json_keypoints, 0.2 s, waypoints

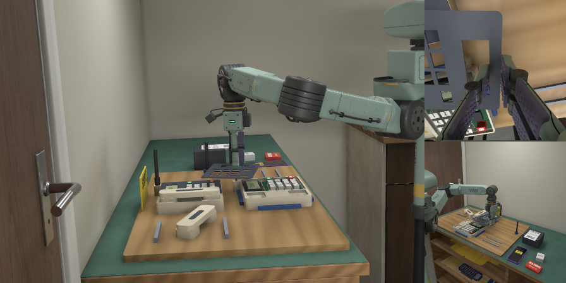R 655 -141 93, 0 0 -100, -23 -97 0, 14. Base. Camera 745 1412 436, -1 -98 -18, -100 2 -5
{"arm": {"points": [654.5, -140.7, 213.5, 658.6, -124.2, 93.5, 650.7, -157.5, 93.5]}, "base": [0.0, 0.0, 0.000]}

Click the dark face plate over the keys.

{"arm": {"points": [651.7, -120.1, 213.5, 650.3, -110.2, 93.5, 653.5, -130.0, 93.5]}}
